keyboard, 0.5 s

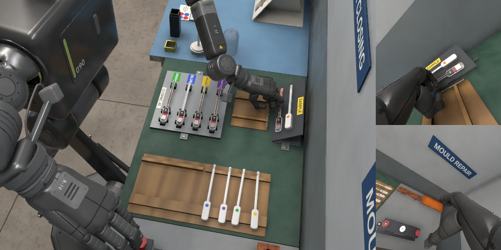R -133 608 272, 0 100 0, 93 0 -36, 96, tips 15 -12 123, 21 106 124, 4 106 125, -13 107 122, -28 104 102. L 259 1090 888, 34 94 -5, -93 35 13, 5, tips 17 -33 106, 18 -61 108, 7 -43 74, -10 -41 66, -21 -39 59. Base. Camera 1102, 0 80 60, 100 0 0

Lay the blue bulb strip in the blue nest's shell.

L> a1 f6 j1 x1
